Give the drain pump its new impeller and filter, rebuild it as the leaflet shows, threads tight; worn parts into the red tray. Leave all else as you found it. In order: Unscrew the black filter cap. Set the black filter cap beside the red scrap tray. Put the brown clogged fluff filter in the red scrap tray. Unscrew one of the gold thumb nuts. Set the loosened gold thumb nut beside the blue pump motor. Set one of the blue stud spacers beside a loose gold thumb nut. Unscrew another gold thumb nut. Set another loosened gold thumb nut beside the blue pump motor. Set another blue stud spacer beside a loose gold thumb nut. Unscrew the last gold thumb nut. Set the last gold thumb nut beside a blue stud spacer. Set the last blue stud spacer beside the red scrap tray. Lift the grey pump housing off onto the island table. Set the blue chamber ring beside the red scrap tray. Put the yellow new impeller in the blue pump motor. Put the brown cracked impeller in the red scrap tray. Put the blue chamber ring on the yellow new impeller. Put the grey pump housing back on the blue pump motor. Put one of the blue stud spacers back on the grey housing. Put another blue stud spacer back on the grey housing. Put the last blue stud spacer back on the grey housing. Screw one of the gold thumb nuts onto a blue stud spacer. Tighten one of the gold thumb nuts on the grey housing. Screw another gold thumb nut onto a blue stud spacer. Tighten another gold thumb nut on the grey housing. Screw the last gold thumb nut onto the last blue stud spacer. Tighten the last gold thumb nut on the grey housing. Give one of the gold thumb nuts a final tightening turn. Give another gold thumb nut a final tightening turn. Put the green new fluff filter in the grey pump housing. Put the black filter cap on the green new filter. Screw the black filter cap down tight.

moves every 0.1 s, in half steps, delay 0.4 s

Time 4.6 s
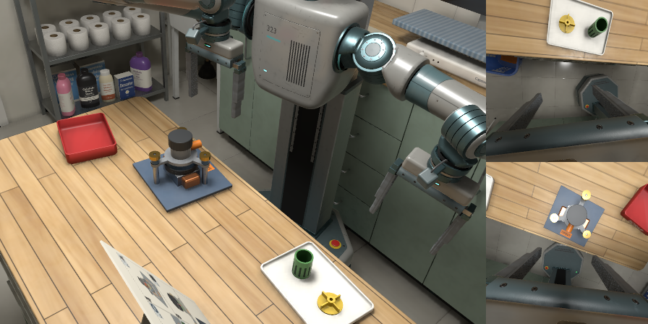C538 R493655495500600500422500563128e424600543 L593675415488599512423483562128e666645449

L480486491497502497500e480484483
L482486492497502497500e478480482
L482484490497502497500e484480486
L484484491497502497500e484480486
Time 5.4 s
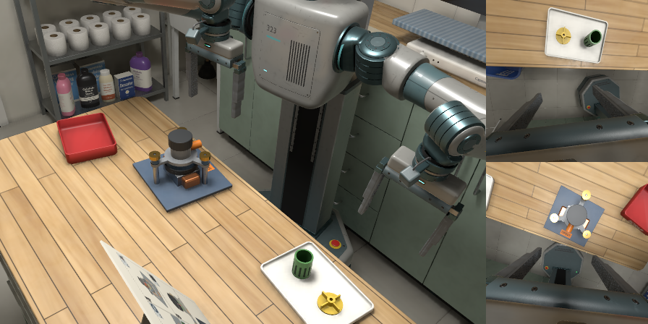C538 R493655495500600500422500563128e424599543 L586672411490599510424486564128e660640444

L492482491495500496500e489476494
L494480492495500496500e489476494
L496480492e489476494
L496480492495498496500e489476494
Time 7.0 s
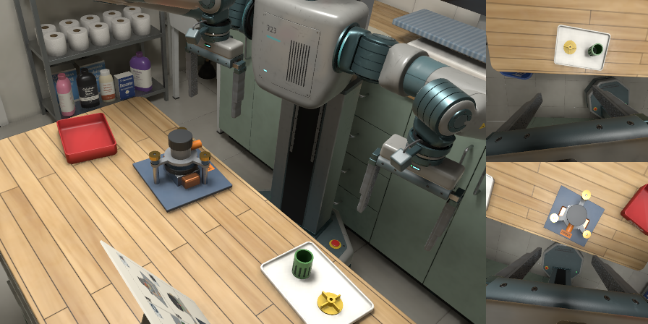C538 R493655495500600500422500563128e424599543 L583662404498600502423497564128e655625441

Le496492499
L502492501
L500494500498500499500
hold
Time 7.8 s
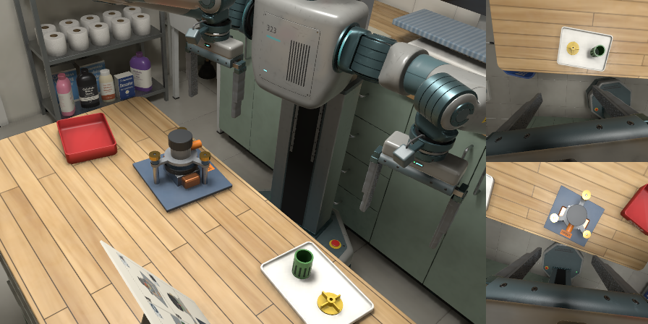C538 R493655495500600500422500563128e424599543 L584660403500600500422499563128e654622441

L501496504
L500494506
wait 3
R499498502500506500460
R496494499500534500460
R491490495500570500460
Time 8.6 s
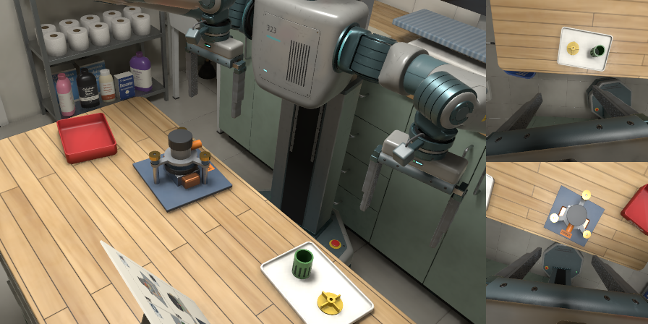C538 R493655495500600500422500563128e424599543 L584659403500600500422500563128e654622441

R485488489498608499483
R480492485498632499500
R477494482498644499500e508456521
R475498481500648500500e510454520
R475498479500650500500e513452519
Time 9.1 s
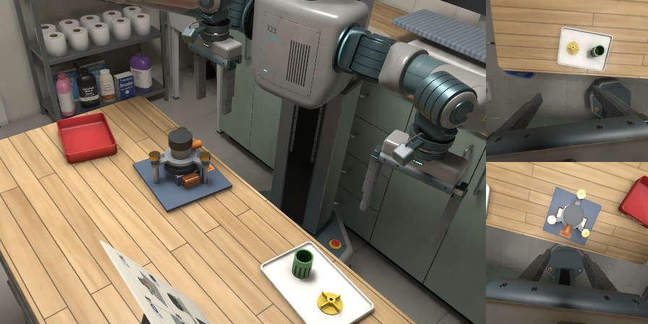C538 R492655494500600501433500574079e424598544 L584659403500600500422500563128e654622441

R475500479500650500500e514458515
R475502479499650502500e516458514
R475504481499650502500e519460513
R475504481497650501500e522458511
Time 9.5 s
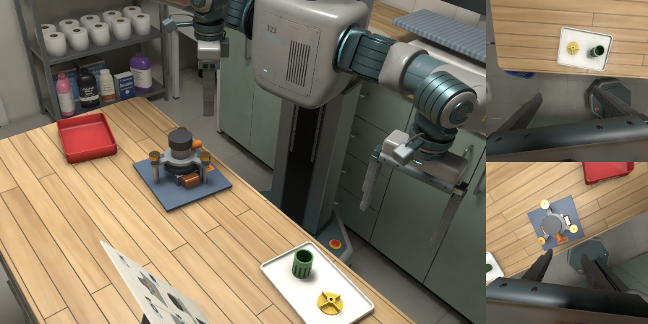C538 R489654491500600500503500600072e425591547 L584659403500600500422500563128e654622441

R475506481497650501500e522460511
R475506481497650501500e525460508
R475508479498650499500e528460505
R477508480500650500500
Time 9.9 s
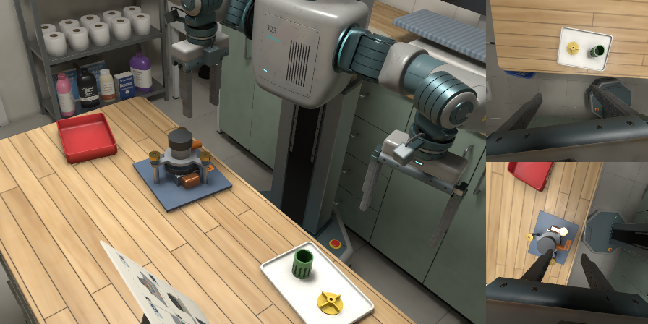C538 R485654487500600501577500564072e428583550 L584659403500600500422500563128e654622441

R479510480500650500500
R478512482499650502500
R478514484499650502500
R478516484499648502500e544460496
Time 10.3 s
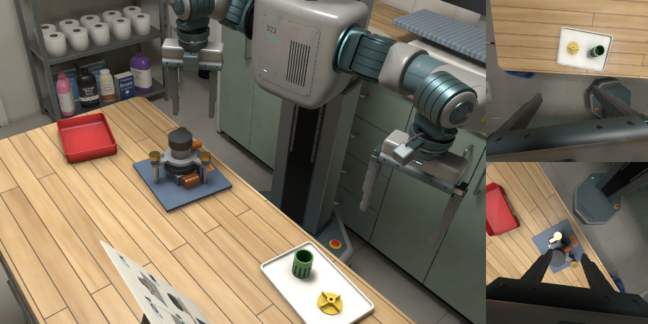C538 R481656484500600500599500484072e432576552 L584659403500600500422500563128e654622441

R480518485497646501500
R482518485497632501500
R485520489500612500500
R489518494500574500500
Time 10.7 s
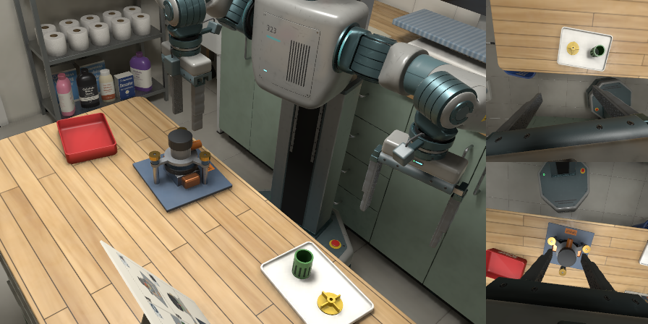C538 R478658480500600501553501415072e437570552 L584659403500600500422500563128e654622441

R494516498 L499498504
R497510501
hold
hold
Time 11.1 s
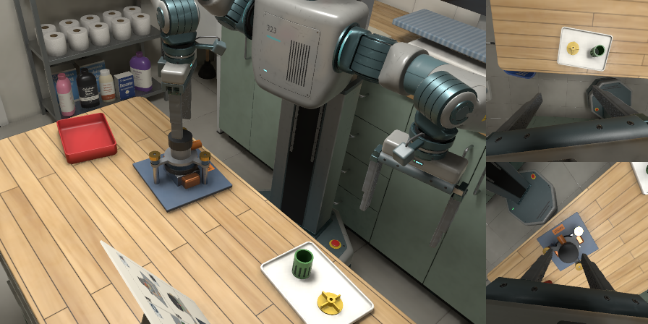C538 R475661477500600500479500402072e444564551 L584659403500600500422500563128e654622441

hold
hold
hold
hold
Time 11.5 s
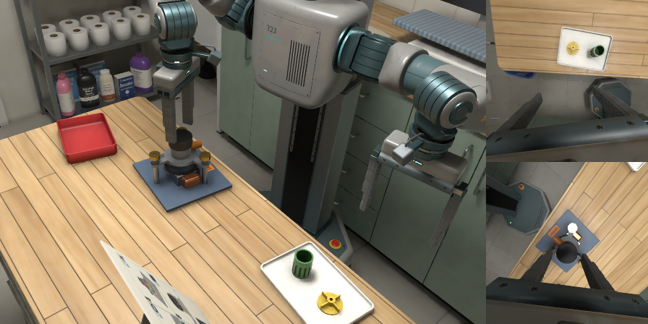C538 R474663477500600501463501407072e446564550 L584659403500600500422500563128e654622441

hold
hold
R498496506
hold
hold
R501498504
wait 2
R501524503
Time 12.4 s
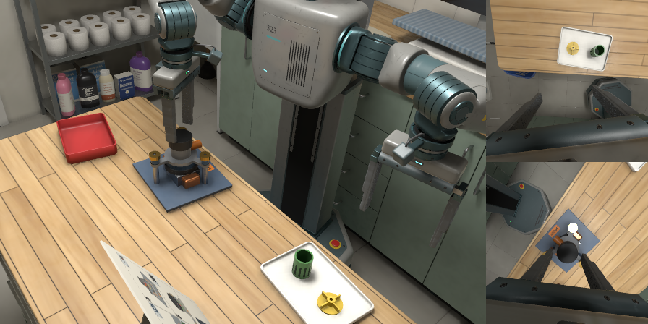C538 R474663477500600500463500407072e445563551 L584660403500600500422500563128e654622441

R502546501
R502552501
R500536500
R501516503
R501504504498500499460
R501498504498500499460
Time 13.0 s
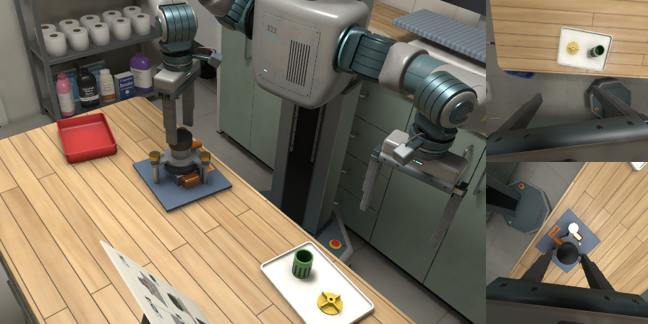C538 R474666477500600501463501407072e445564550 L584659403500600500422500563128e654622441

R499498504498500499460
R501498504500500500490
R501498504500492500490
R501498504500452500490
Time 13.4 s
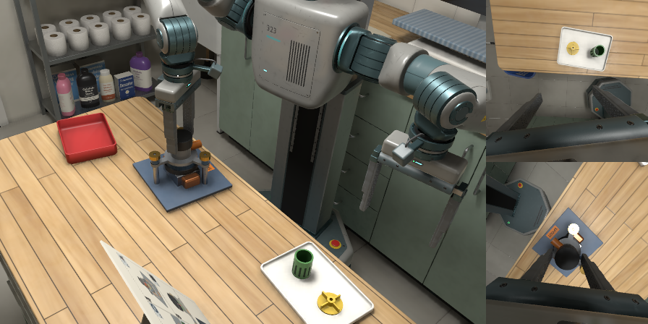C538 R474671477500600501463501407070e445566548 L584660403500600500422500563128e654622441

R501498504500404500500
R501496504500366500500
R501496504500352500500
R501496504500348500500e454558493
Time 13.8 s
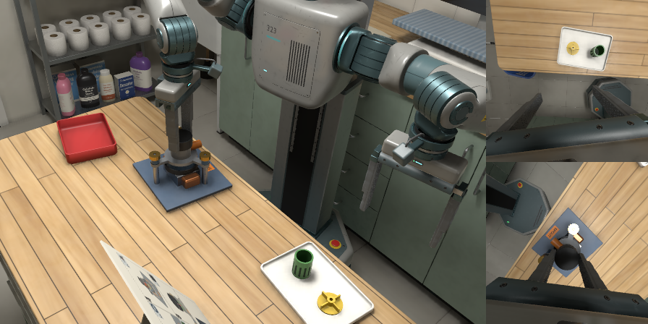C538 R474671477500600500465500406056e445566548 L584660403500600500422500563128e654622441

R501496504500348500500
R501496504500346500500
R501496504500346500500e465556491
R501496504500346500500
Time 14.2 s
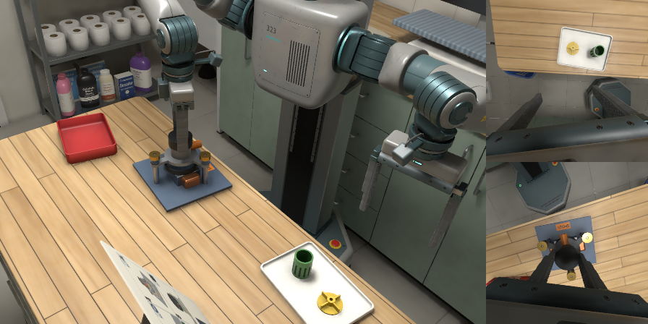C538 R474671477500600500534500406056e438573548 L584660403500600500422500563128e654622441

R501496503500346500500
R501496503500346500500e477550488
R501496503500346500500
R501496503502346501500
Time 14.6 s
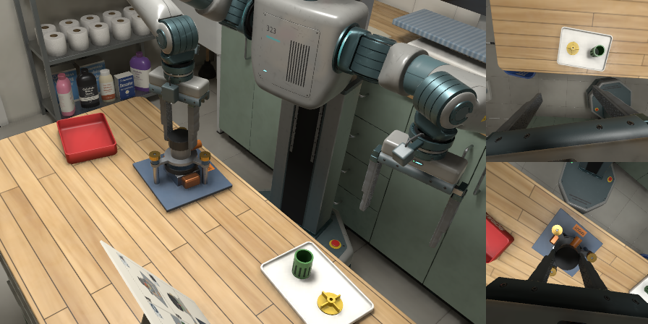C538 R474671477500600500594500466056e431582547 L584660403500600500422500563128e654622441

R501496503502346501500
R501496503502346501500e487544487
R501496503500346500500
R501496503500346500500
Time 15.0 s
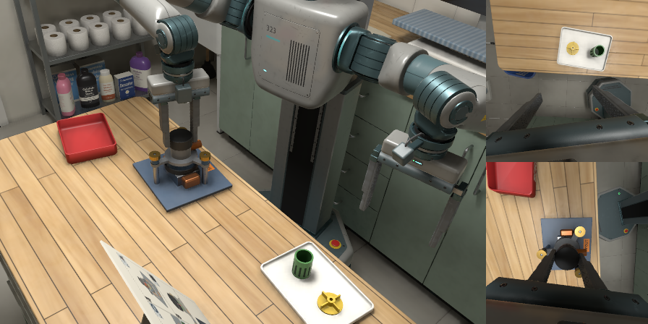C538 R474671477500600500587500550056e426590546 L584659403500600500422500563128e654622441

R501496503500346500500e491538491
R501496504500346500500
R501496504500346500500
R503496505500346500500e496534488
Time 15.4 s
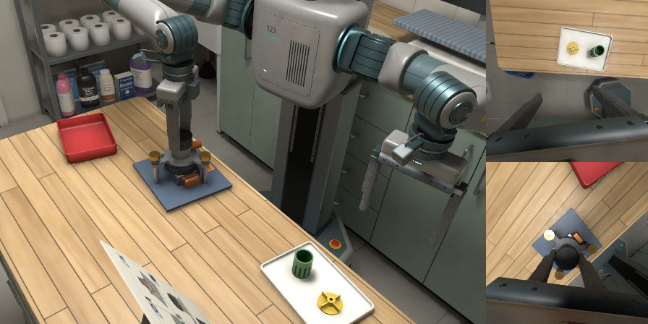C538 R474671477500600500518500598056e423597545 L584660403500600500422500563128e654622441

R503496505499346502500
R503496505499346502500
R501496504499354502500
R501496504499394502500
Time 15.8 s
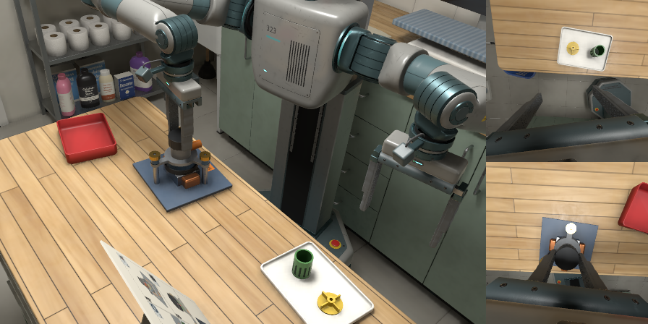C538 R474671477500600500436500577056e422603544 L584660403500600500422500563128e655622441

hold
R501496504499478502500
hold
hold
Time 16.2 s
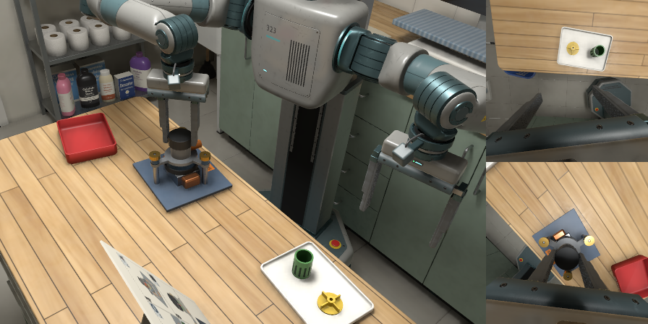C538 R474671477500600500400500503056e421609543 L584660403500600500422500563128e655622441

hold
R501496504499502502512
hold
hold
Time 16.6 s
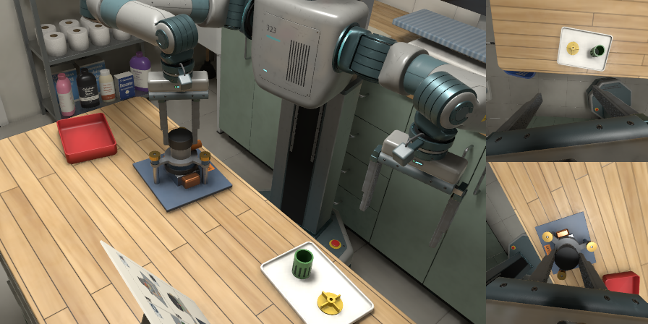C538 R474671477500600500401500486056e420611542 L584660403500600500422500563128e655622441

R501500503500500500500
R499500502500524500500e505492497
R499500502500570500500
R499496502500612500500
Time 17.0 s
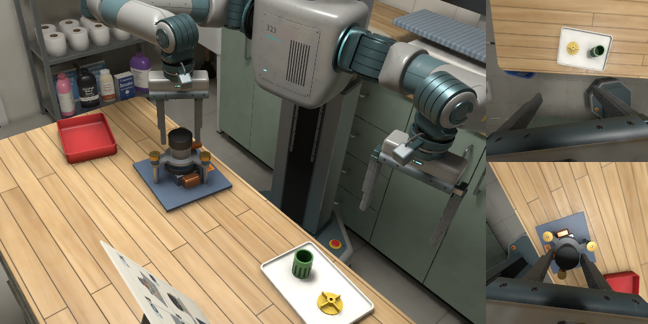C538 R474670477500600500401500487068e420610542 L584659403500600500422500563128e655622441

R499496504500636500500e507470504
R499496504498644499500
R499496504498648499500
R501498504498648499500
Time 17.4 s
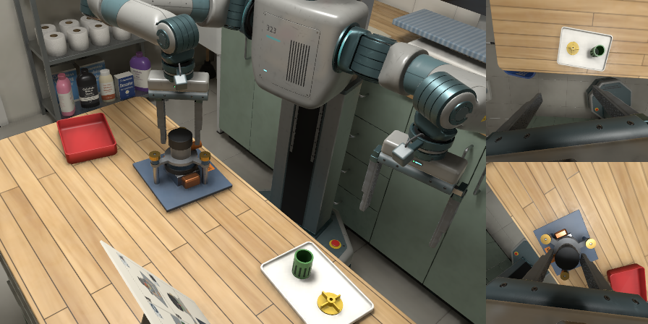C538 R474670477500600500400500507068e421609543 L584660403500600500422500563128e654622441

R501498504500648500500e511466504
R501498503500648500500
R499498502500648500500
R499498502498648499500e513464504
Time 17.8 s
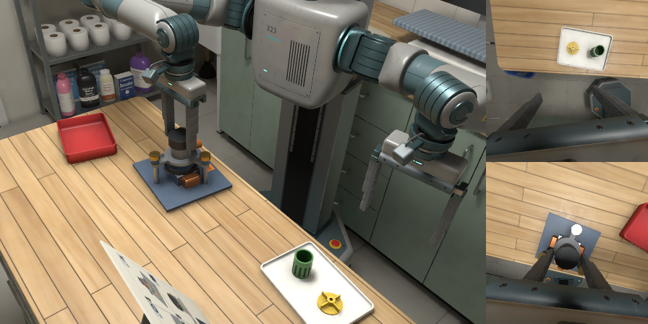C538 R474670477500600500436500577068e422604544 L584660403500600500422500563128e654622441

R499498504498646499500
R499498504498646499500
R499498504500648500500e518460504
R499498502500648500500
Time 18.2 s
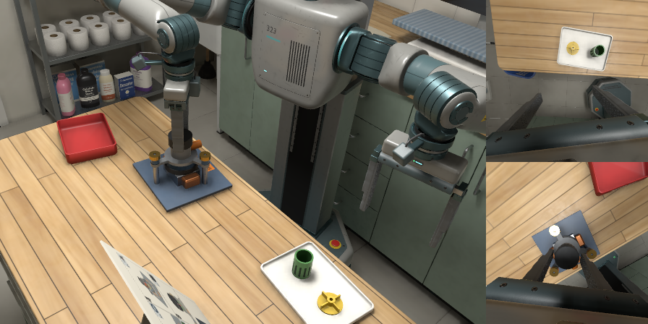C538 R474670477500600501515500599068e423598545 L584660403500600500422500563128e654622441

R499496502500648500500
R501498503498646499500e524456504
R501498504498648499500
R501498504500622500460
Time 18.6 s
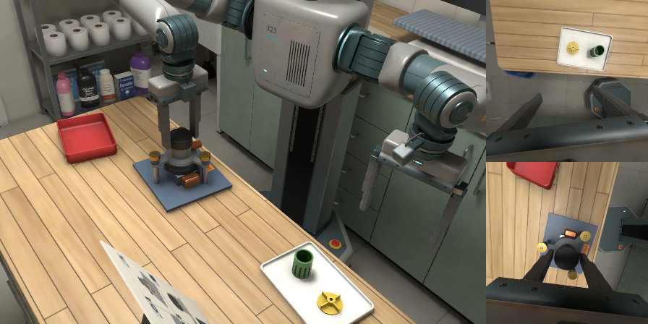C538 R474670477500600500583500556068e425592546 L584659403500600500422500563128e654622441

R499498504500578500460
R499498502500536500490
R499498502500510500490
R499498502500478500490
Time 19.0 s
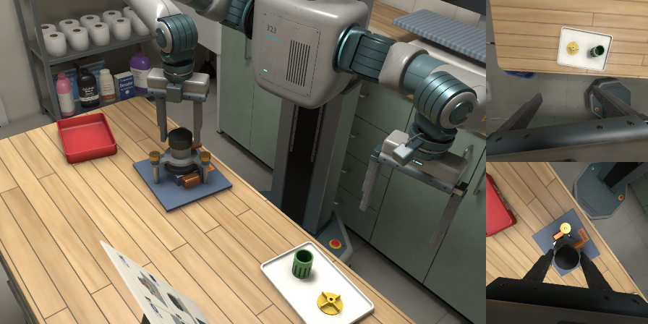C538 R474670477500600500597500476063e429584547 L584659403500600500422500563128e654622441

R499496502500432500500
R499496502500390500500
R499496502500366500500e480544491
R499496502500358500500
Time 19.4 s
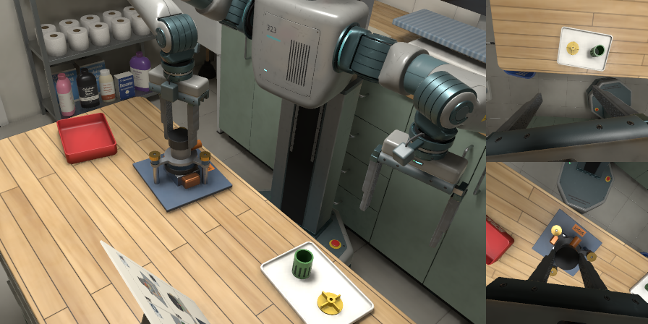C538 R474670477500600500589500454056e431581547 L584659403500600500422500563128e654622441

R501496503500356500500
R501496503500354500500e483544488
R501496503500354500500
R501496503500354500500
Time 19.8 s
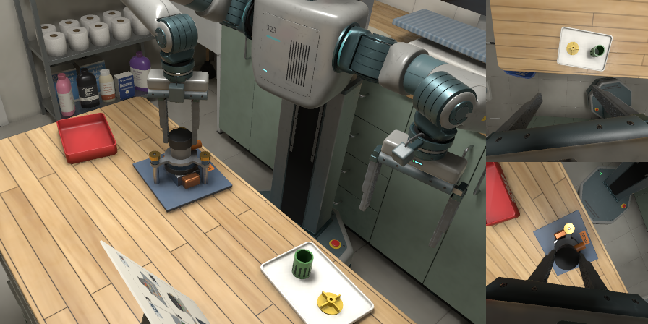C538 R474670477500600500600500510056e428586547 L584660403500600500422500563128e654622441

R501496503500356500500e489540490
R501496503500356500500
R501496503500356500500
R503496503500354500500e493536489
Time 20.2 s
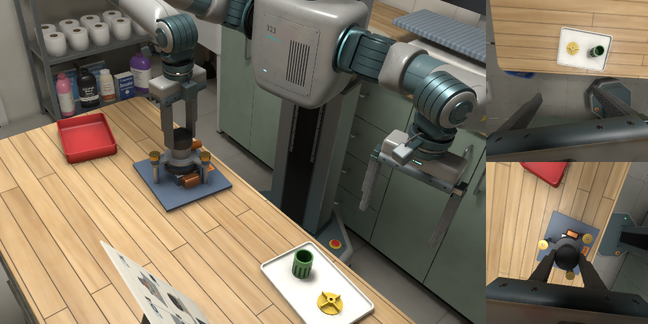C538 R474670477500600500560500580056e425593546 L584659403500600500422500563128e654622441

R503496503500354500500
R503496503500354500500
R503496503500356500500e495532490
R503496505500356500500
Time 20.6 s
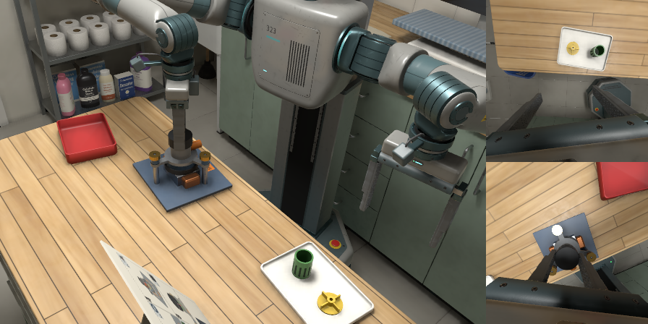C538 R474670477500600500484500599056e423600545 L584660403500600500422500563128e654622441

R503496505500356500500
R501496504500354500500
R501496504500354500500e499528491
R501496504500378500500
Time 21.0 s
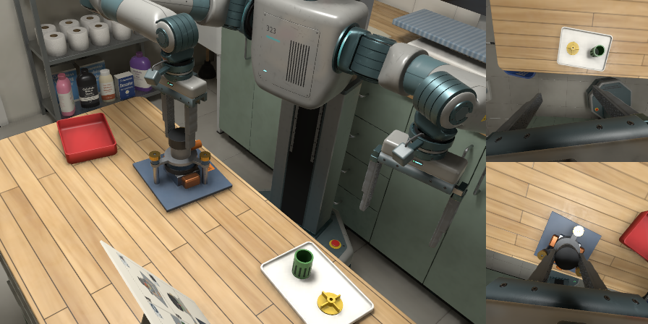C538 R474670477500600500417500555056e421605543 L584659403500600500422500563128e654622441

R501496504500422500500
hold
hold
hold
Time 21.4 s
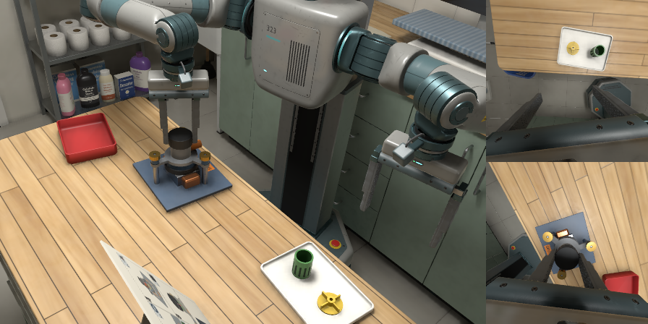C538 R474670476500600500403500477056e421610542 L584660403500600500422500563128e655622441

hold
R501496504500500500512
hold
hold
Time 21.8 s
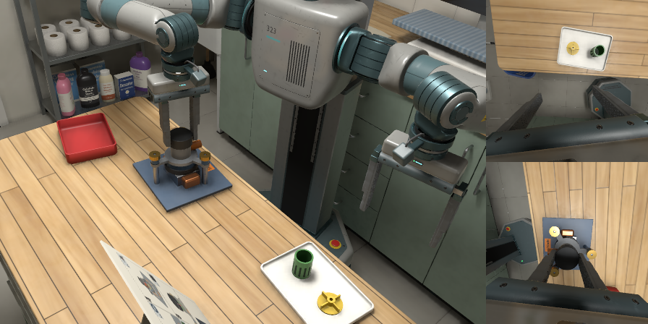C538 R474670477500600500411500454056e420612542 L584660403500600500422500563128e654622441

hold
R499500502500508500500
R499500502500546500500
R499500502500590500500
R499498504500624500500e506476502
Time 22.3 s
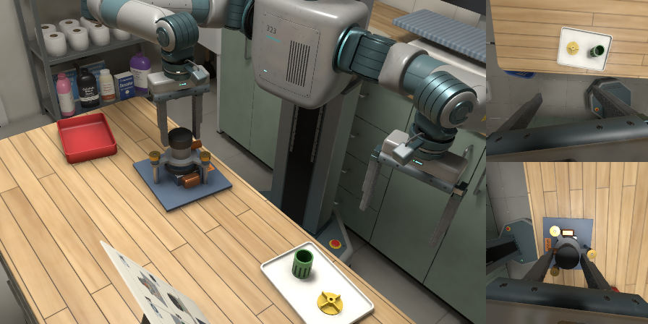C538 R474669477500600500411500454068e420611542 L584659403500600500422500563128e654622441

R501498504500638500500
R501498504500644500500
R501498504500644500500
R499498502498644499500e507470504
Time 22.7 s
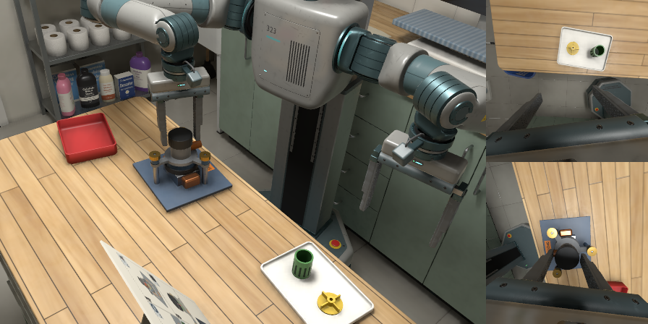C538 R474670477500600500404500473068e421611542 L584660403500600500422500563128e654622441

R499498502498644499500
R499498502498644499500
R499498504500646500500e511466504
R499498504500646500500
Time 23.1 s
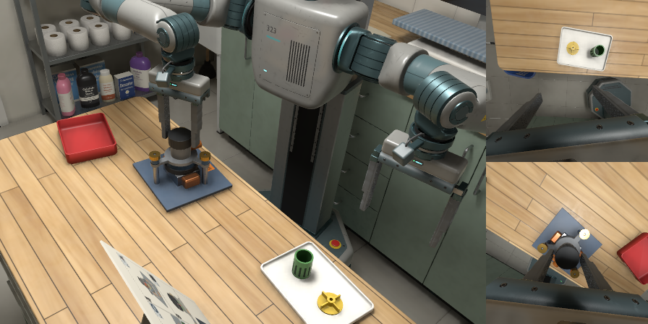C538 R474670477500600500413500550068e421606543 L584659403500600500422500563128e654622441

R501498504500644500500
R501498503498644499500
R501498503498644499500e515462505
R499498502498644499500
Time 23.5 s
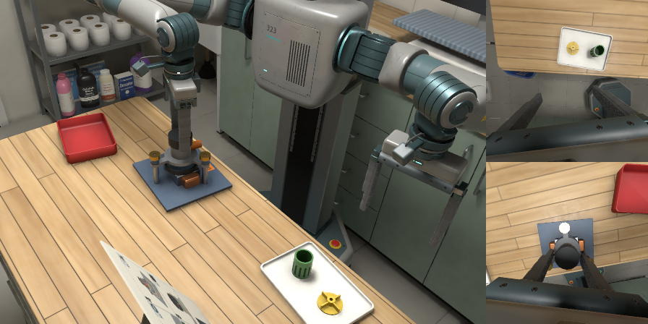C538 R474670477500600500477500597068e423601544 L584659403500600500422500563128e654622441

R499496504500644500500
R499498504500644500500
R499498504500646500500e524458504
R499498502498646499500
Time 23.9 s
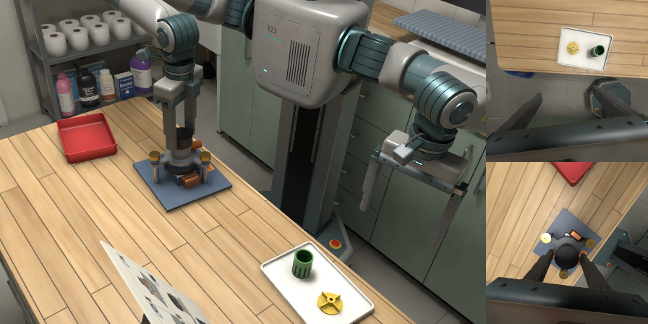C538 R474670477500600500555500583068e425595545 L584660403500600500422500563128e654622441

R501498503498638499460
R501496504500598500460
R499498504500554500460
R501498504500520500490
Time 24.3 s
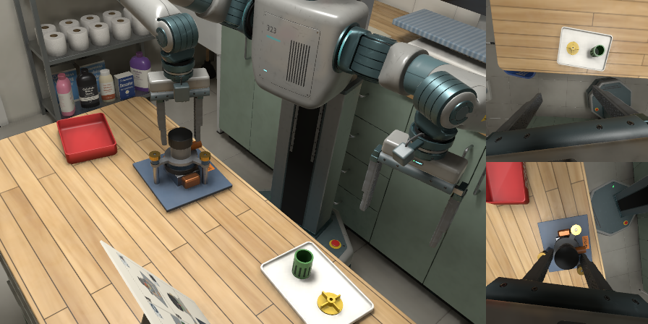C538 R474670477500600501599500517068e428588546 L584660403500600500422500563128e654622441

R501498504500498500490
R501496504500456500490
R501496504500410500500e486528491
R501496503500374500500
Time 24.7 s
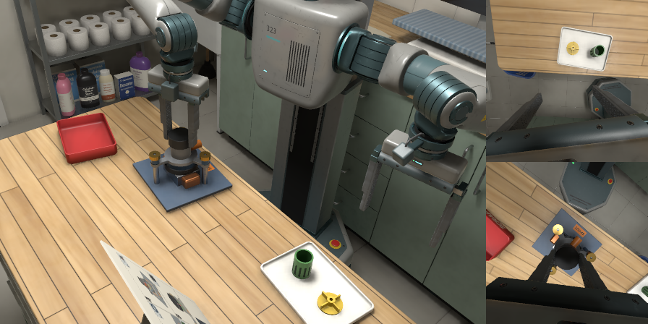C538 R474670477500600500590500456056e431582547 L584659403500600500422500563128e654622441

R501496503500358500500
R501496503500356500500
R501496503500356500500e482544490
R501496503500356500500
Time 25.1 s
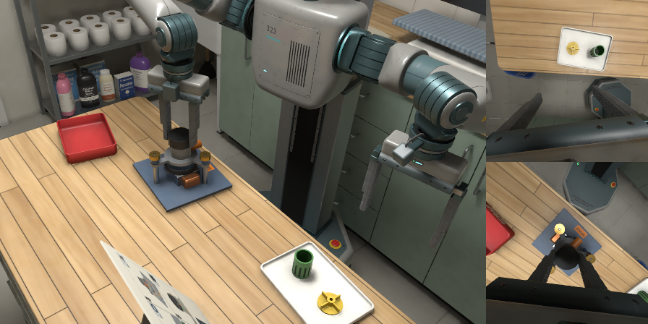C538 R474670477500600500596500472056e430584547 L584660403500600500422500563128e654622441

R501496503500354500500
R501496503500354500500
R501496503500354500500e489538490
R501496503500356500500
